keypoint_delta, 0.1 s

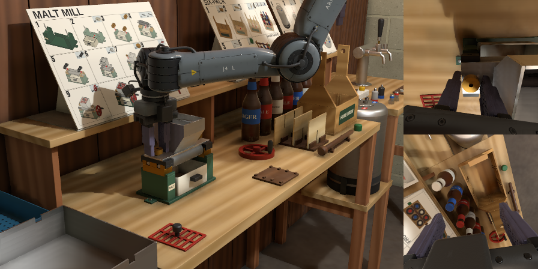R 450 159 1846, -3 100 0, 65 2 -76, 94. L -109 402 1152, 0 100 1, 74 0 67, 33. Base. Camera 1332, 0 30 95, 100 0 0

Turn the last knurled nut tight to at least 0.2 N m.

R500500500 L501500500481500514519500487 B500500500
